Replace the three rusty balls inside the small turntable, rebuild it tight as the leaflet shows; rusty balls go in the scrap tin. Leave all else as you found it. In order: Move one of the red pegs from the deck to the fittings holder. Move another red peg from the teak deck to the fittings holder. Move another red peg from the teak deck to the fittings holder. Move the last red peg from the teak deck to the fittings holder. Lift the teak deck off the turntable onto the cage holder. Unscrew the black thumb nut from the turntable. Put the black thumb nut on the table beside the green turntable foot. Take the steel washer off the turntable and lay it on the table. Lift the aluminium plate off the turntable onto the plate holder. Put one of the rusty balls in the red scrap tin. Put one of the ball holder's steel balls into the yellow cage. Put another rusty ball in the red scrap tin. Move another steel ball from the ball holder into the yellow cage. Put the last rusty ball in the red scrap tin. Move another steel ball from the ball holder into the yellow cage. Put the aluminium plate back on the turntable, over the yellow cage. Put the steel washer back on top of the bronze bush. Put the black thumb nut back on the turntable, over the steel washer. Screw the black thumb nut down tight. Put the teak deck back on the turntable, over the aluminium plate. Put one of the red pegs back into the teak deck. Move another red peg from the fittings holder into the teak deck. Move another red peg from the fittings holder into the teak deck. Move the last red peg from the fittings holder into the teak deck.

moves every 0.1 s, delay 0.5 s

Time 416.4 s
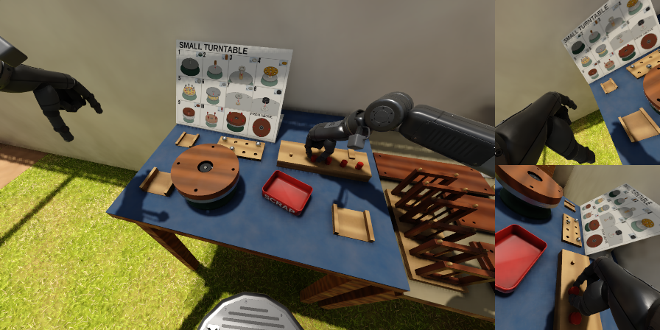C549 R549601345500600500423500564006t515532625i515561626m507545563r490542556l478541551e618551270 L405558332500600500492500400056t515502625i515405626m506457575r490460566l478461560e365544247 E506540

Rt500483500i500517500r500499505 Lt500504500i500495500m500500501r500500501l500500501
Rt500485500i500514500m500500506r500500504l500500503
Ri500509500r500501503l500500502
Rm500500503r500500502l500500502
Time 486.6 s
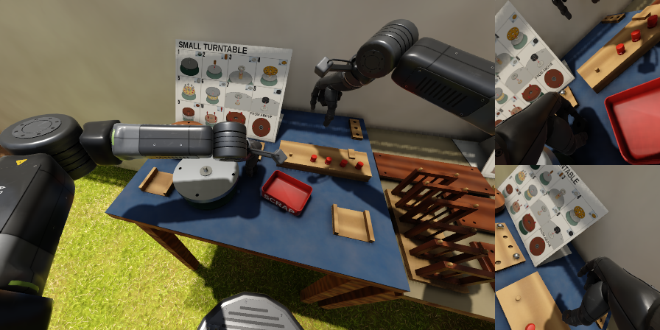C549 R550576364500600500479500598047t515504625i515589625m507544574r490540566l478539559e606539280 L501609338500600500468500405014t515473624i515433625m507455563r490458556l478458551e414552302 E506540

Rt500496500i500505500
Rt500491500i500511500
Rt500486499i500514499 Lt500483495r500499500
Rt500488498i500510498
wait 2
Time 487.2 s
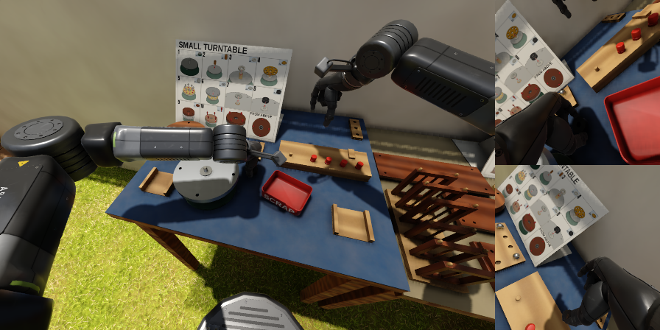C549 R550576364500600500479500598048t515504625i515590625m507544574r490540566l478539559e606539280 L501610338500600500468500405014t515473624i515433625m507455563r490458556l478458551e414553302 E506540

hold
hold
hold
hold
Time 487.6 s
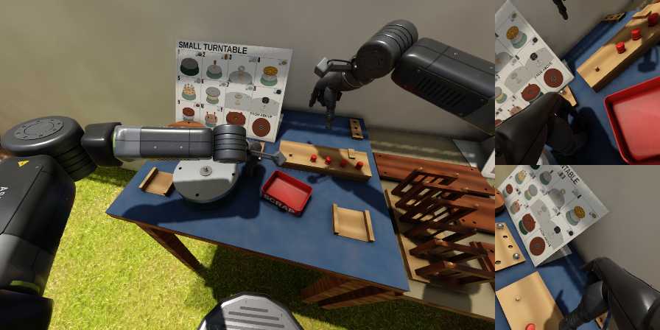C549 R550576364500600500479500598069t515489623i515603625m507544574r490540566l478539559e606539280 L501610338500600500468500405014t514473624i515433625m507455563r490457556l478458551e414553302 E506540

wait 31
Lt502483495
Rt500503501i500499500 Lt502484496
Rt500511501i500494500 Lt501492498i501508498
Rt500515501i500490500 Lt499500500i500499500
Rt500514497i500492499 Lt500501500
Rt500511492i500490491 Lt500501500i500498500
Rt501513483i500488483 Lt500502500i500497500
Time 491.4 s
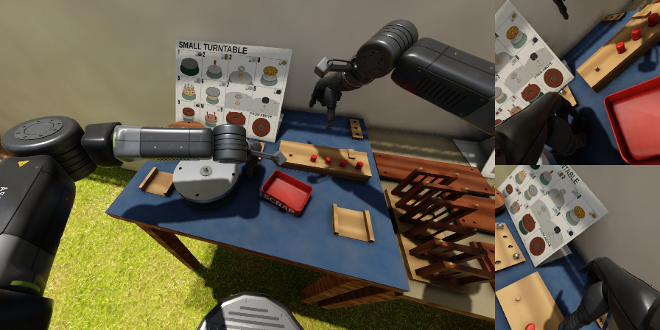C549 R550576364500600500479500598070t515488623i515601625m507544574r490540566l478539559e606539280 L501610338500600500468500405015t514473624i515433625m507455563r490457556l478458550e414553302 E506540

Rt501510486i501489484 Lt500503500i500496500
Rt500505492i500498493 Lt500509500i500490500m500501504r500500503l500501501
Rt499500499i500501500 Lt500510500i500488500m500502507r500501504l501502505
Rt500508499i501493498m500500498r500500499l500500499 Lt501511501i500488501m500502508r501504505l500502504
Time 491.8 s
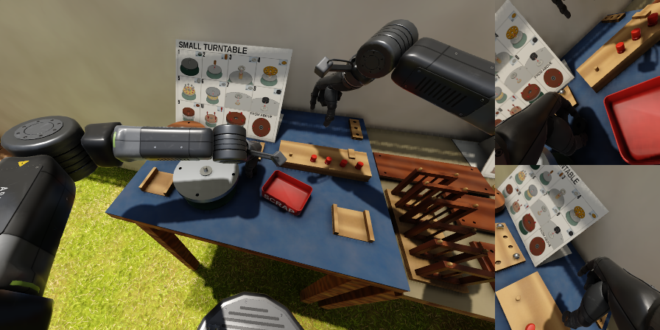C549 R550576364500600500479500598047t515505623i515590625m507544574r490540566l478539559e606539280 L501610338500600500468500405017t514475624i515432625m507455563r490457556l478458550e414553302 E506540

Rt500502499i500498498m499500500r500499500l501500500 Lt501508501i500491501m500500506r500502505l501501506
Rt501507498i501493498m500500499r500500499l501500499 Lm500500504r500499504
Rt501497499i500502500m500500501r500500501l500500501 Lt501503500r500499503l501500504
Rt500497500i500502500 Lt501497499i501500500r500500503
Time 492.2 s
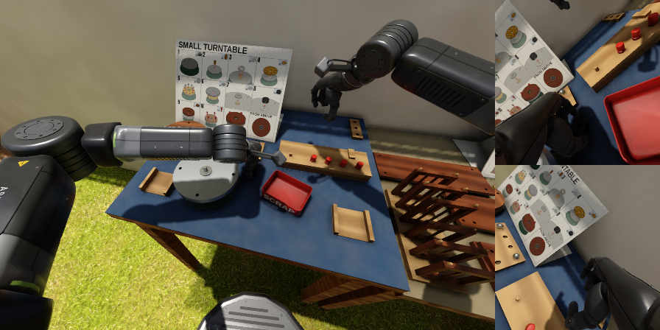C549 R550576364500600500479500598030t516516608i516578609m507544574r490540566l478539559e606539280 L501610338500600500468500405023t514479624i515428625m507456565r490457558l478459551e414553302 E506540

Lt501485498i501512499m500500499r500501500l500501500
L499494500t502471495i503525495m500500497r500500497l500500497e501493500
L499483499t503464489i504536489m500500497r500500497e500487500
L500467499t499511502i499491501m500500502r500500502l500500502e500480500
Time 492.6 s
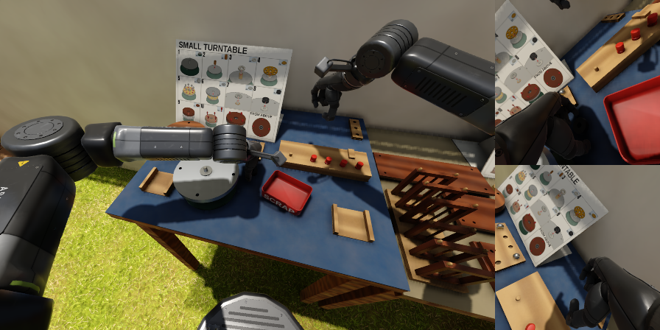C549 R550576364500600500479500598022t516521607i517573608m506544574r490540565l479539559e606539280 L501610338500600500468500405034t515487625i515421625m507457573r490459564l479461558e414553302 E506540

L500457498t498514501i498488501r500500502l500500502e500478500
L495448500t499516501i499487501r500500502e495474497
L486440503t500507500i500495500r500500501l500500501e489471493
R492499496 L468449508500501500500t500500501i500501500e474477486
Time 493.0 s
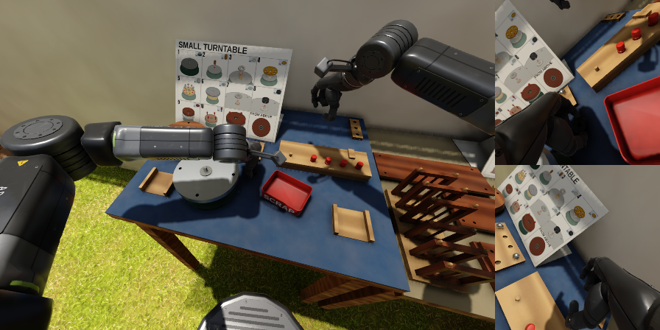C549 R550576364500600500479500598028t516517607i516576608m506544574r490540566l478539560e606539280 L501610338500600500468500405013t516473623i516432624m507457572r490459563l479461557e414553302 E506540

R481502490 L448471513t500497500e458491478
R464504483 L432493516500502500500e448504471
R450505476500501500500 L425502518500502500500
R440506471e480495514 L426506518500502500500
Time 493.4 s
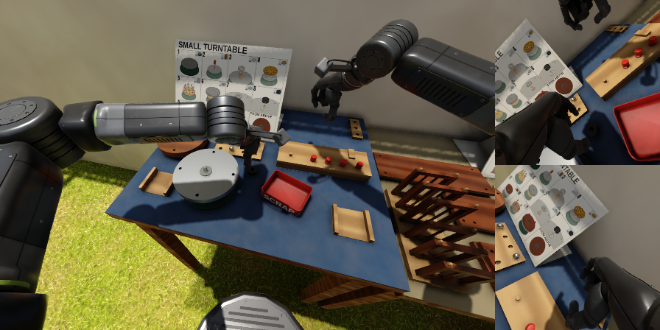C549 R550576364500600500479500598028t516517607i516576608m506544574r490540566l478539560e606539280 L500593338500600500468500405033t515486624i515420625m507457574r490460565l478461559e414544302 E506540

R436507469500502500500e472494518 L427506519
R434507468e468494519 L428506518500502500500
R433509467500501500500e461496521 L428506518
R433508467500501500500e456496521 L430506517500502500500
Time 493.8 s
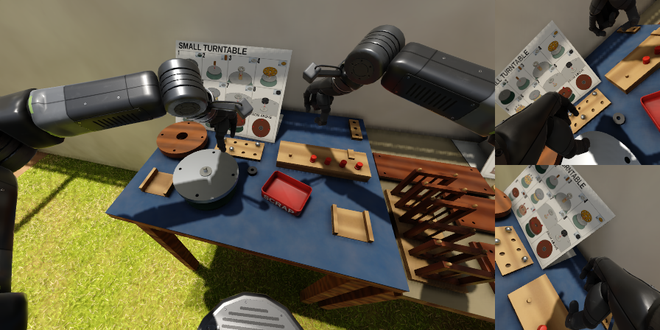C549 R542577360500600500479500598028t516517607i516576608m506544574r490540566l478539560e605539281 L480583344500600500467500406030t515484624i515422625m507457574r490460566l478461560e400539294 E506540

R434508467500502500500e451497520 L436505516
R433508467e445499519 L446505513
R434508467500501500500e444498515 L460502510501501501500
R438508469500501500500 L476501505
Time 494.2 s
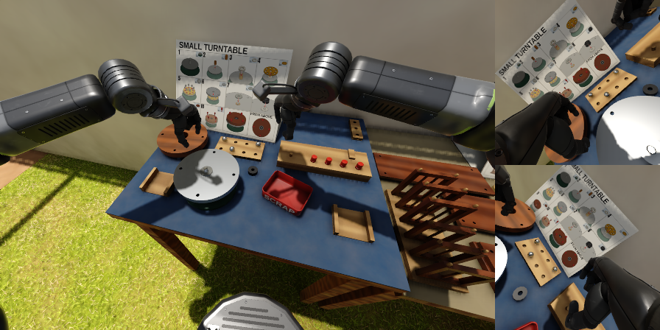C549 R521580350500600500481500598028t516517607i516576608m506544574r490540566l478539560e596537287 L456585350500600500465500406029t515484624i515422625m507457574r490460566l478461560e383544280 E506540

R444506471 L490499502
R456508477500501501500 L499499499500500500500
R470511484 L502499499
R485510492
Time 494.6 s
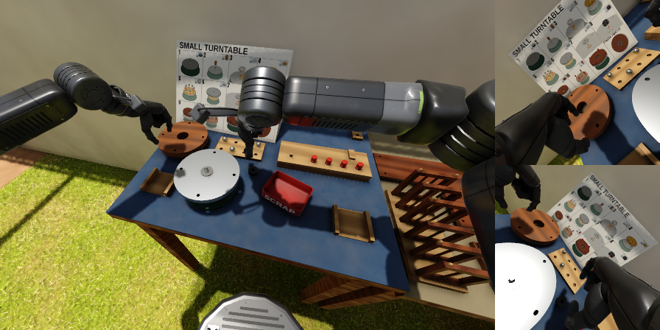C549 R496583337500600500483500599028t516517607i516576608m506544574r490540566l478539560e578536294 L431588356500600500463500407029t515484624i515422625m507457574r490460566l478461560e376546270 E506540

R494505496
R499500498500500500500
hold
hold
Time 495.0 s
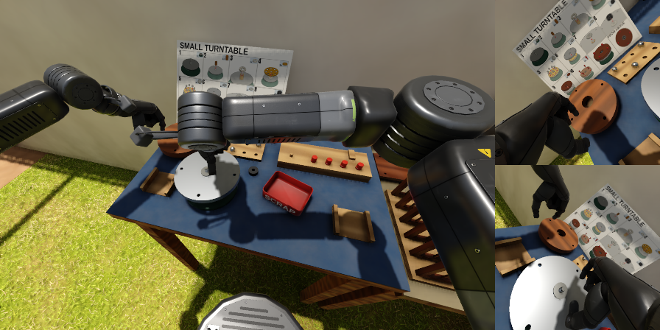C549 R473587326500600500485500599028t516517607i516576608m506544574r490540566l478539560e559536297 L425589357500600500462500407029t515484624i515422625m507457574r490460566l478461560e375547269 E506540

hold
hold
hold
R502499499 L501498499
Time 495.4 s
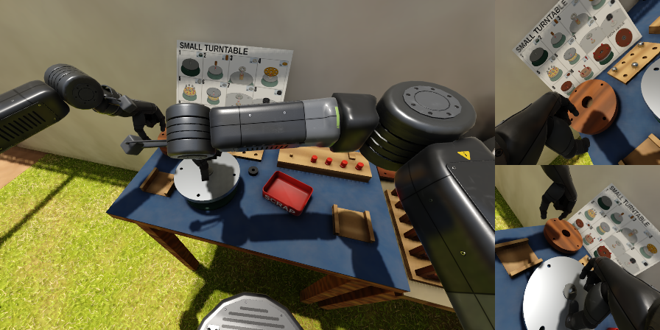C549 R470590324500600500485500599028t516517607i516576608m506544574r490540566l478539560e554538298 L425589357500600500462500407029t515484624i515422625m507457574r490460566l478461560e375547269 E506540

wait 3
R501505500
R502512501
R502515501
R502513500
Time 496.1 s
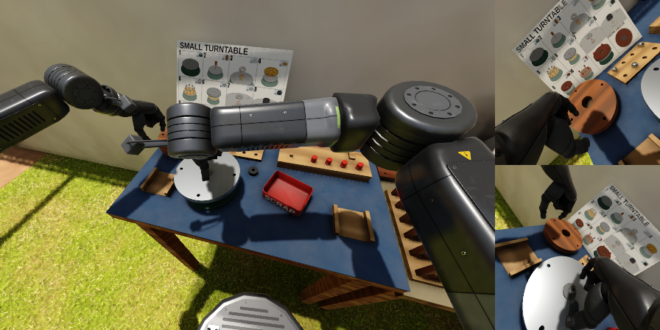C549 R470590325500600500485500599028t516517607i516576608m506544574r490540566l478539560e554538298 L425589357500600500462500407029t515484624i515422625m507457574r490460566l478461560e375547269 E506540

R501511499e499515502
R501510498e499517502 L501498498
Re499513501
R501501499
hold
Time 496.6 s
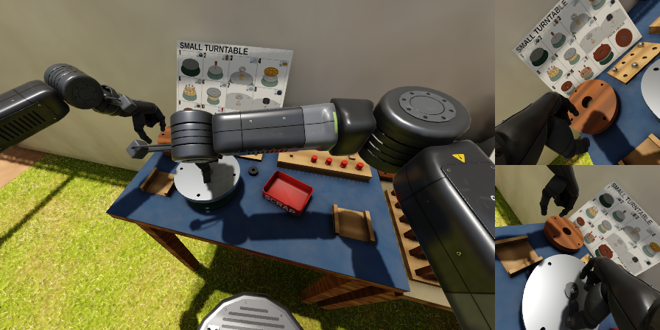C549 R471593325500600500485500599028t516517607i516576608m506544574r490540566l478539560e554540298 L425589357500600500462500407029t515484624i515422625m507457574r490460566l478461560e375547269 E506540

hold
hold
Rt501506499i500495500
Rt501506500
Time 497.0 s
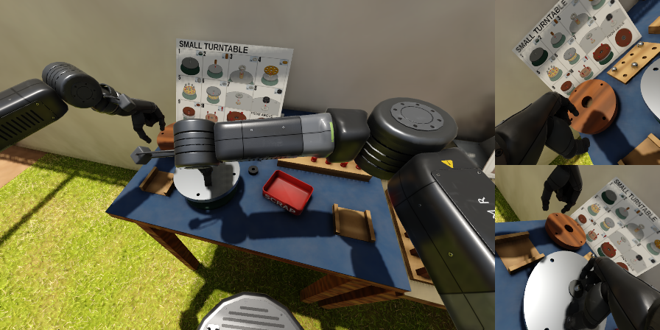C549 R471596325500600500485500599028t516517607i516576607m506544574r490540566l478539560e555544298 L425588357500600500462500407029t515484624i515422625m507457574r490460566l478461560e375547268 E506540

hold
Ri500496501
Ri500496501
Rt500499500i500496501
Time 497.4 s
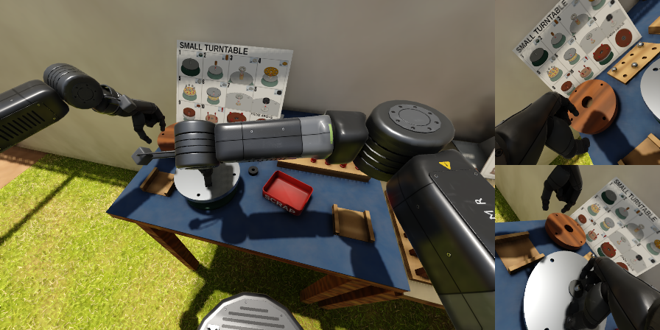C549 R471597325500600500485500599028t516517607i516576607m506544574r490540566l478539560e555545299 L425589357500600500462500407029t515484624i515422625m507457574r490460566l478461560e375547269 E506540

Rt500496500i501495501
Ri501495500
Rt500502500i500499500r500500499
Rt500506499i500498499m500500497r500500497l501500498
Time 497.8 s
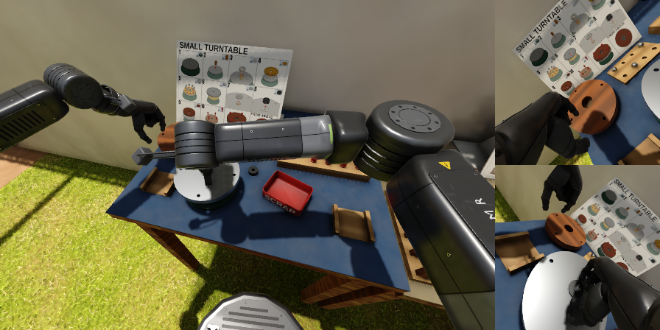C549 R471597325500600500485500599020t516522606i517571607m506544574r490540566l478539560e555545298 L425589357500600500462500407029t515484624i515422625m507457574r490460566l478461560e375547269 E506540

R501499498
R501496498t501505499i501497499m500500497r500500497l501500497
R501492499i501496499m500500497r500500497
R501490499m500500497r500500497l500500498
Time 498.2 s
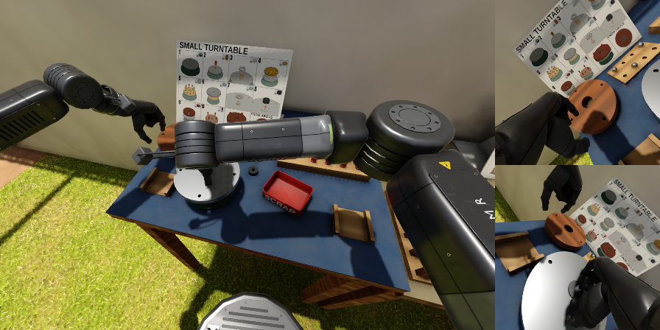C549 R471597325500600500485500599020t516520607i518566608m506544574r490540566l478539560e555545298 L425589357500600500462500407029t515484624i515422625m507457574r490460566l478461560e375547268 E506540

R500488499m500500497r500500497l500500498
R500489499
R500487499t499502499m500500497r500501498l500501498
R501485499
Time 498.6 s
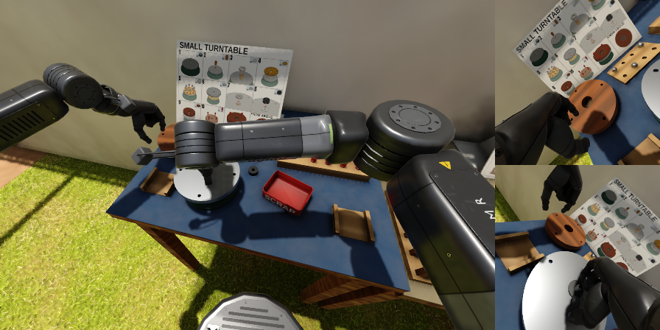C549 R471596325500600500485500599016t517524606i517567608m506544571r490540563l479539558e555545298 L425589357500600500462500407029t515484624i515422625m507457574r490460566l478461560e375547269 E506540

R501486499
Rm500501498r500501499l500501498
hold
R501499499
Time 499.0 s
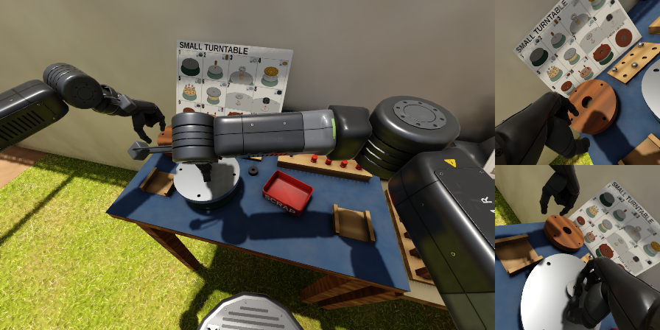C549 R471593325500600500485500599016t517525607i518567608m506544568r490540560l479540555e555543298 L425589357500600500462500407029t515484624i515422625m507457574r490460566l478461560e375547268 E506540

hold
R502498498
R507495493500501500500
R514493487500503500500
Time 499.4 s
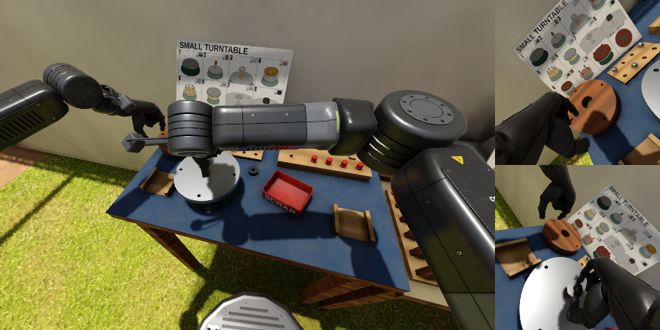C549 R471589325500600500485500599016t517525607i518567608m506544565r490541559l478541553e555541298 L425589357500600500462500407029t515484624i515422625m507457574r490460566l478461560e375547268 E506540

R525497477500505500500
R535504468500507500500e524497498
R542509462500508500500
R544511460500508500500
R543516461500508500500
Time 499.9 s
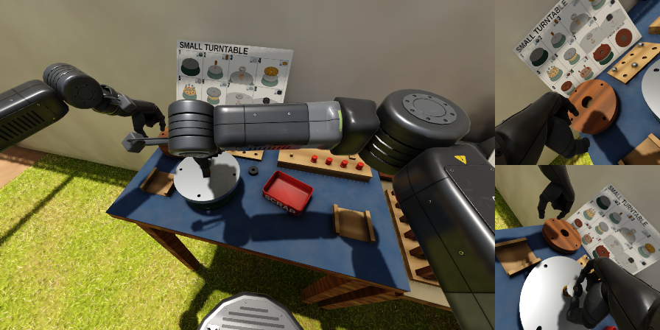C549 R471588324500600500485500599016t517525607i518567608m506545564r490542558l478541552e555541298 L425589357500600500462500407029t515484624i515422625m507457574r490460566l478461560e375547268 E506540

R539522464500508500500
R528534474499506499500
R518543483499503499500e506524500
R508543492e501523501
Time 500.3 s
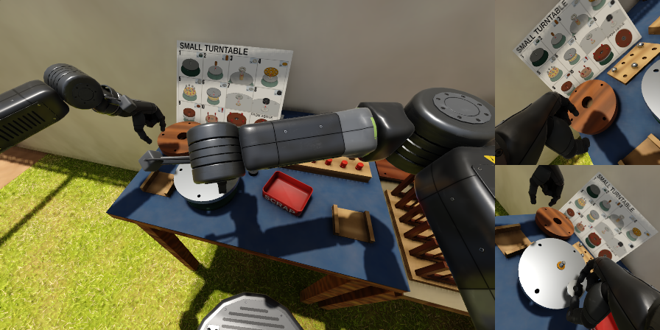C549 R485590313500600501494499600016t517525607i518567608m506545564r490542558l478541552e564540298 L425589357500600500462500407029t515484624i515422625m507457574r490460566l478461560e375547269 E506540

R503534496e498518500
R501522499
R500514499
R501510499
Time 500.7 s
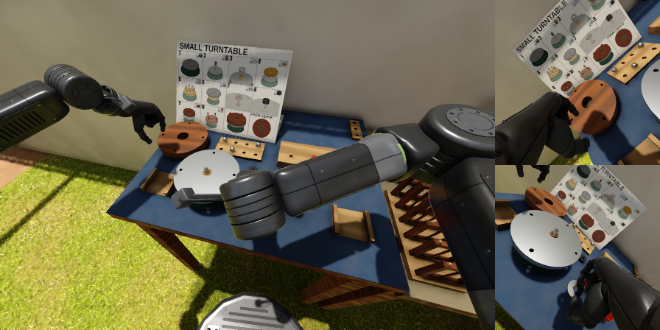C549 R498600301500600501503499600016t517525607i518567608m506545564r490542558l478541552e573545297 L425589357500600500462500407029t515484624i515422625m507457574r490460566l478461560e375547269 E506540

R501508499
hold
R501502499
hold
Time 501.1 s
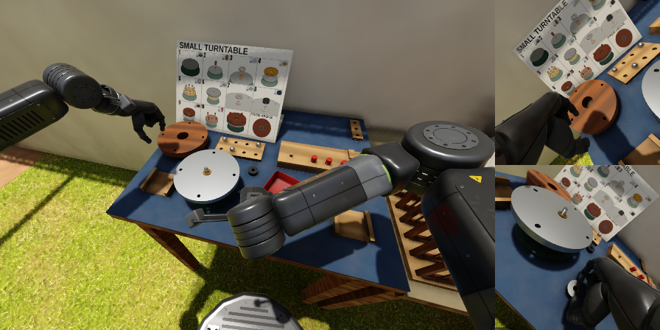C549 R499612300500600500503500600016t517525607i518567608m506545564r490542558l478541552e573553297 L425589357500600500462500407029t515484624i515422625m507457574r490460566l478461560e375547268 E506540

hold
Rt500501499i500498499
Rt500500501i500499500
Rt500499500i500501500
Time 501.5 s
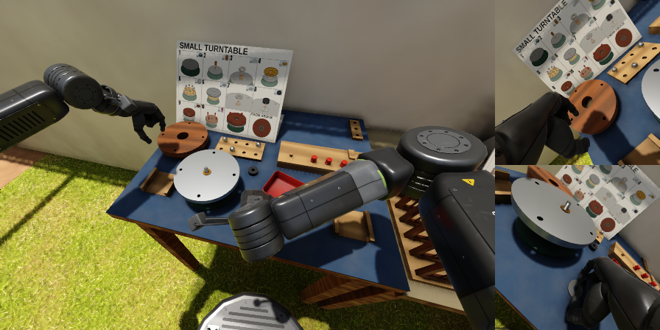C549 R499615300500600500504500600016t517525607i518567608m506545564r490542558l478541552e573555297 L425589357500600500462500407029t515484624i515422625m507457574r490460566l478461560e375547269 E506540

Rt500498500i500502500
Rt500497500i500503500
Rt500496500i500504500
Rt497491501i498510500m500499504r500500502l500499502
Rt497491500i498511500m500500506r500498503l500500503
Rt497493500i498510500m500500506r500497504l500500504
Rt500496500m500500505r500498503l500500503
Rt501498500i499500500m500499505r500501505l501498505
Rt502503500i501494500m500499502r500501503l501498503
Rt502505499i501492499m500500497r499501499l501499499
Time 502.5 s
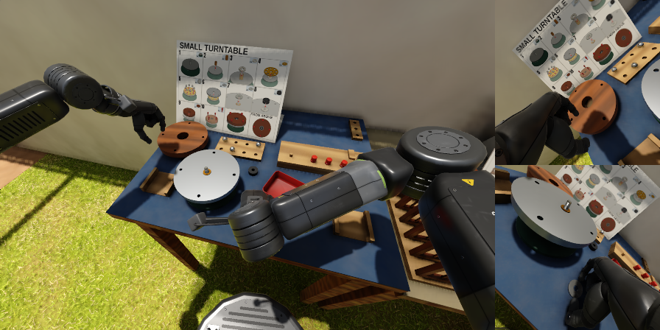C549 R499615300500600500504500600024t516519607i517572607m506545565r490542558l478541552e573555297 L425589357500600500462500407029t515484624i515422625m507457574r490460566l478461560e375547269 E506540

Rm500500497r500500497
R500496500t501500500i500501501m500500502r500500502l500500501
R500488500i500503501r500500502l500500502
R501482499
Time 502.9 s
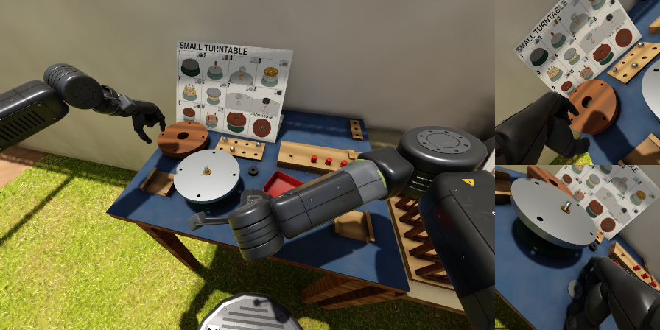C549 R499615300500600500504500600033t514514607i515582607m506544573r491539563l478540557e573555297 L425589357500600500462500407029t515484624i515422625m507457574r490460566l478461560e375547269 E506540

R501480499i500501500r500500501l500500501
R501484499
hold
R501497499
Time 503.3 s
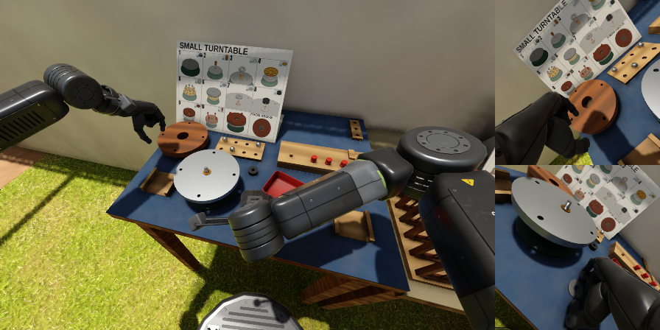C549 R499615300500600500503500600026t516518606i516575607m506544571r490540563l479539557e573555297 L425589357500600500462500407029t515484624i515422625m507457574r490460566l478461560e375547269 E506540

hold
hold
hold
R500488499t499495505i499505505e499491501 L506498495499501499500t500506500i500494500
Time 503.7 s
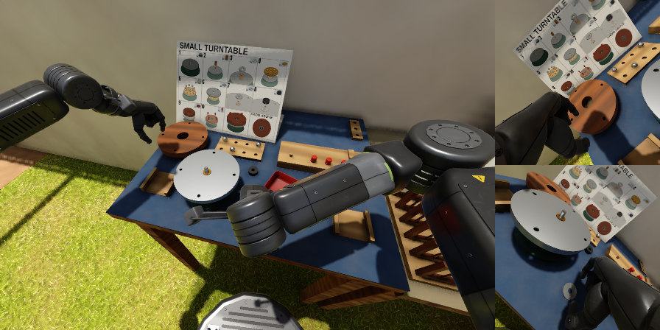C549 R499609300500600500503500600029t516517607i516577608m506544574r490540566l479539560e574552297 L425589357500600500462500407029t515484624i515422625m507457574r490460566l478461560e375547269 E506540

R500477501t499491512i499510514e499484500 L511497490499502498500t500512500i500488500
R496464505t499489515i499508514e498477500 L517496484498502496500
R493460509501498500500 L520495480498503495500
R489463512507489502500i500502503 L525496475497504493500
R488471513512479503500 L528495472496504493500
R486477517516473505500 L531495471496504492500
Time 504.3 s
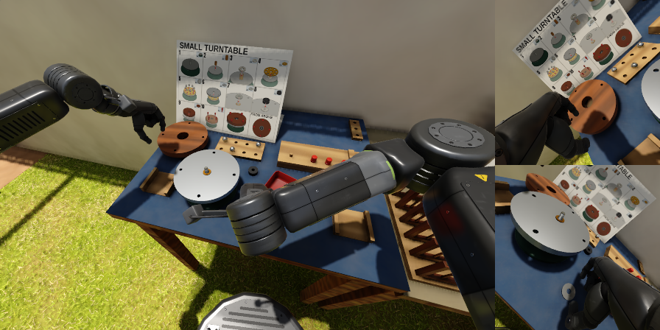C549 R499607300500600500504500600031t516515608i516579609m506544574r490540566l479539560e574551297 L425589357500600500462500407031t515485624i515421625m507457574r490460566l478461560e375547269 E506540

R484479520516472505500 L531494472496504493500
R483481522516473505500e523498493 L527496475497504493500
R483484521515475504500e520498493 L522496479497504494500
R487491516512481503500e515502495 L515501485
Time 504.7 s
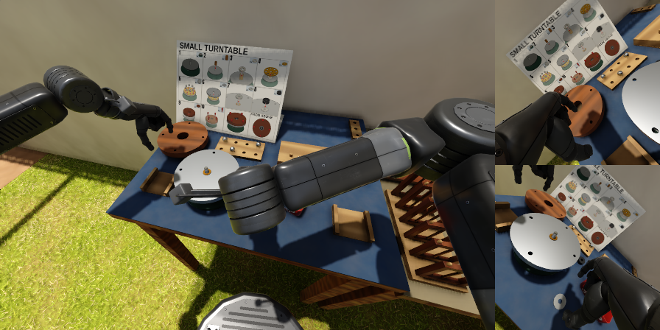C549 R497595303500600501502499600046t515504623i515587623m506544574r490540566l479539560e573542296 L431588352505600498459500409047t515495624i515411625m507457574r490460566l478461560e374547267 E506540

R492499510508487502500 L510504491499502498500
L505506495
hold
hold
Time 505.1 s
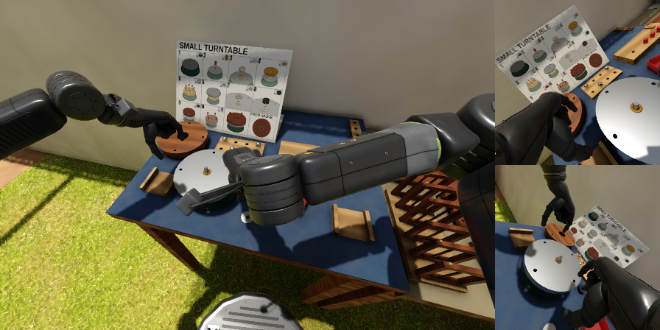C549 R490587310491598519470480593047t515505623i515589624m506544574r490540566l479539560e581540294 L443586341514599492455500411047t515496624i515411625m507457574r490460566l478461560e372548265 E506540

R500499499500500501500
hold
hold
hold
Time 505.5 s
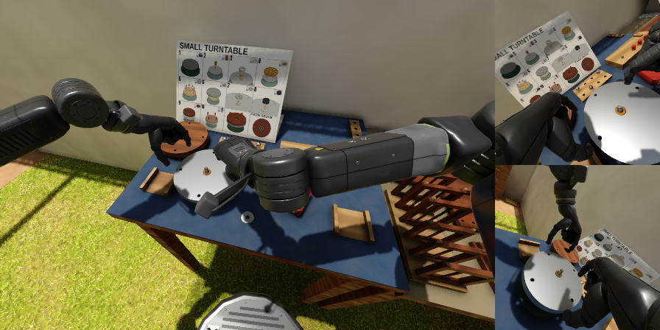C549 R485584317483594529450466579047t515505623i515589624m506544574r490540566l479539560e585541293 L448588336519598490451500413047t515496624i515411625m507457574r490460566l478461560e372548265 E506540

R500509500 L501508499
R500519500 L501518499
R499525500 L502524498
R498521501 L503521498500499500500
R497512502 L505512496
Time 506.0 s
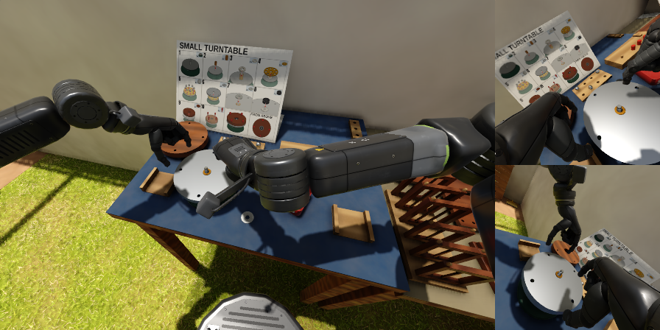C549 R485584317482594529450466579047t515505623i515589624m506544574r490540566l479539560e586542293 L448588336519598490451500413047t515496624i515411625m507457574r490460566l478461560e372548265 E506540

R495505502 L507505494500498500500
R494499503 L508499493500498500500
R493498503 L508498493500497500500
R494498503t501501500 L508498493
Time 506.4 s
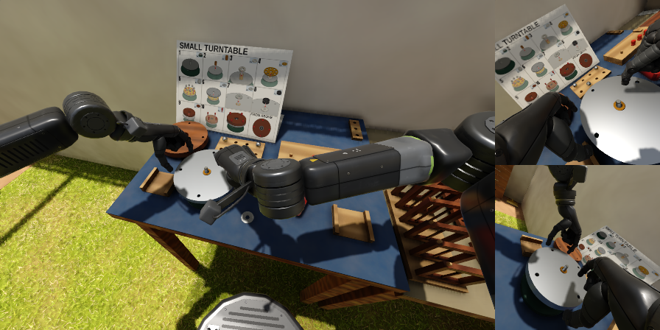C549 R485591317482594529450466579047t515505623i515589624m506544574r490540566l479539560e585546293 L449594336519598489451500413047t515496624i515411625m507457574r490460566l478461560e372550264 E506540

R493498503e493497503 L509499493500498500500
R493499503t504505500 L510499492500498499500t505499501i503503501e501497502
R493499504t504507500 L511499492t507499501i504505501
Rt506509500 L510498492499500499500t509498501i505507501
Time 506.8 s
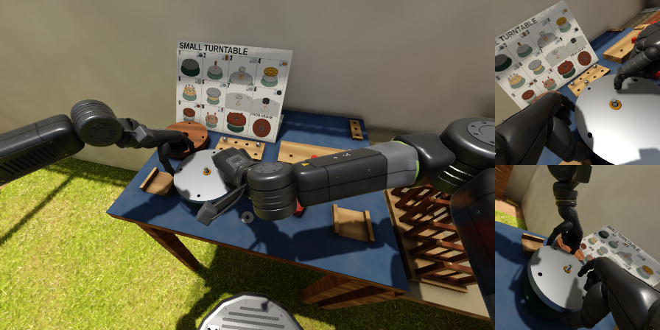C549 R483594318482594529450466579049t514503623i515589624m506544574r490540566l479539560e583549294 L451597334519598490454500411048t513496624i514410625m507457574r490460566l478461560e372551265 E506540

Rt508511500 Lt508495501i504507502
Rt510513500 Lt508491501i504511502m500500497r500500497l501500497
Rt510515500
Rt510516499 Lt509493501m500500497r500500497
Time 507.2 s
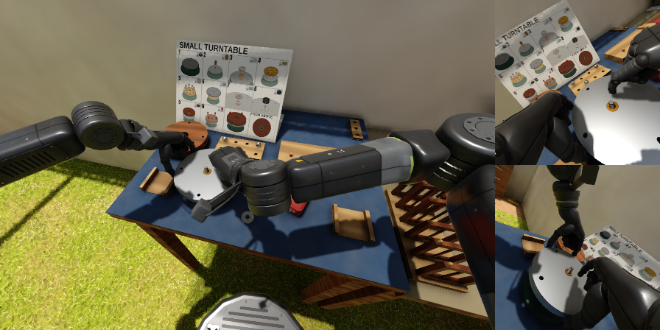C549 R481593319482594528449467579053t509498623i515589624m506544574r490540566l479539560e581548295 L452596333519598491458500409051t508497624i511406624m507457574r490460566l478461560e372550264 E506540

Rt510517498 Lm500500497r500500497l501500497
Rt509518498
Rt508519498 L509500494m500500497r500500497
R496496504t507520498 L509499494m500500497r500499497l500499498
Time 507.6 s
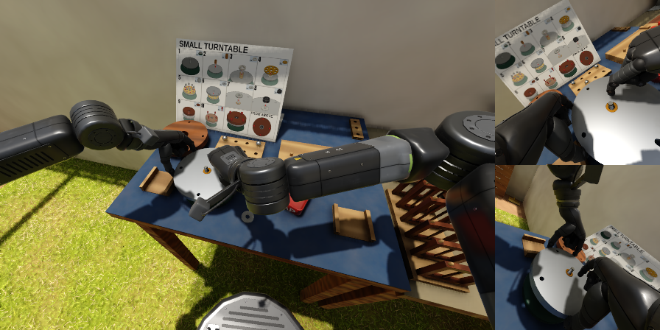C549 R480593319483595528449467580054t509497623i515589624m506544574r490540566l479539560e580547295 L452596333519598491459500409049t506495624i511404624m507457573r490460564l479461558e372549264 E506540

R496494504t506521497 L509497494
R496492505t505521497 L509494494m500500497
R496490505t505522497 L509492494m500499498r499499499l500499499
R496488505t504522497 L510491493
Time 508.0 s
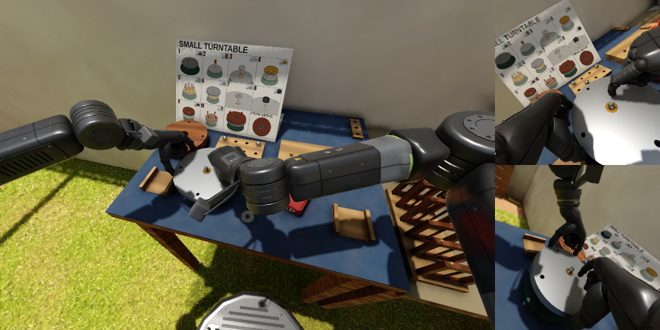C549 R480593318483595527449468580052t511499623i515589624m506544574r490540566l479539560e580547295 L452596333519598491459500409049t505494623i511404624m507457569r490460561l479461555e372549264 E506540

R496487505t504523496 L510491494
R497488505t505523496 L510492494
Rt506524496 L510494494
hold
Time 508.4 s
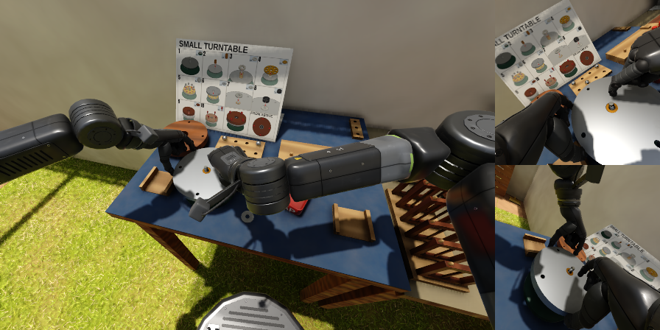C549 R480593318483595527449468580051t510501623i515589624m506544574r490540566l479539560e580547295 L452595333519598491459500409049t505494623i511404624m507457565r490459558l479460553e372549264 E506540

hold
hold
Rt508519496
Rt508519497
